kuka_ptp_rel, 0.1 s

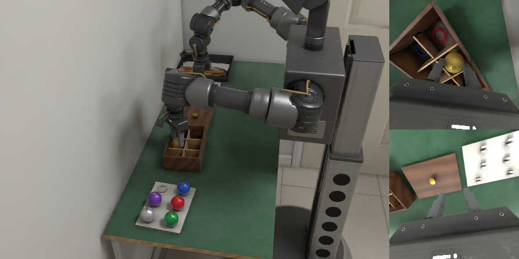R joints 111 36 -119 111 -69 10 -18, 496 -270 153, 0 0 -100, 2 -100 0, 45. L joints 98 4 -116 87 -65 9 40, 528 52 76, 0 0 -100, 72 -69 0, 46. Torso joints 708. Base. Camera 140 1292 1120, 19 -77 -61, -98 -22 -4

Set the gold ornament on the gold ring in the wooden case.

R: PTP_REL {A1 -0.04, A2 0.01, A3 -0.01, A4 0.02, A5 0.03, A6 -0.06, A7 0.01}
L: PTP_REL {A1 0.21, A2 -0.14, A3 -0.76, A4 0.23, A5 0.79, A6 0.14, A7 0.36}
L: GRIP(44.1)
